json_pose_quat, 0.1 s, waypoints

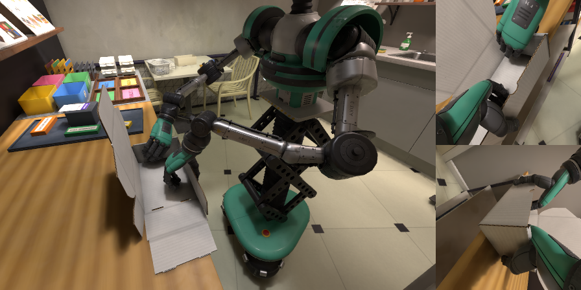R 574 32 842, 63 -3 -77, 0 100 -4, 6, tips 15 35 124, 21 56 124, 4 57 124, -13 56 121, -27 58 110. L 485 187 841, -16 7 -98, -91 38 18, 43, tips 16 -16 124, 21 -74 124, 4 -74 125, -13 -72 122, -28 -73 110. Base. Camera 543 657 1291, -27 -78 -57, -94 33 0
{"right": {"position": [0.574, 0.032, 0.842], "rotation": [0.336, -0.007, 0.942, -0.020], "gripper": 0.006, "thumb": [0.015, 0.035, 0.124], "index": [0.021, 0.056, 0.124], "middle": [0.004, 0.057, 0.124], "ring": [-0.013, 0.056, 0.121], "little": [-0.027, 0.058, 0.110]}, "left": {"position": [0.485, 0.187, 0.841], "rotation": [0.047, 0.550, -0.830, -0.076], "gripper": 0.043, "thumb": [0.016, -0.016, 0.124], "index": [0.021, -0.074, 0.124], "middle": [0.004, -0.074, 0.125], "ring": [-0.013, -0.072, 0.122], "little": [-0.028, -0.073, 0.110]}, "base": [0.000, 0.000, 0.000]}

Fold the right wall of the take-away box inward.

{"right": {"position": [0.574, 0.022, 0.819], "rotation": [0.356, -0.021, 0.934, -0.003], "gripper": 0.000, "thumb": [0.017, 0.047, 0.120], "index": [0.021, 0.055, 0.123], "middle": [0.003, 0.057, 0.124], "ring": [-0.012, 0.053, 0.121]}, "left": {"position": [0.485, 0.189, 0.832], "rotation": [0.054, 0.549, -0.829, -0.087], "gripper": 0.045, "thumb": [0.016, -0.017, 0.124], "index": [0.021, -0.077, 0.125], "middle": [0.004, -0.075, 0.125], "little": [-0.028, -0.074, 0.110]}, "base": [0.000, 0.000, -0.001]}
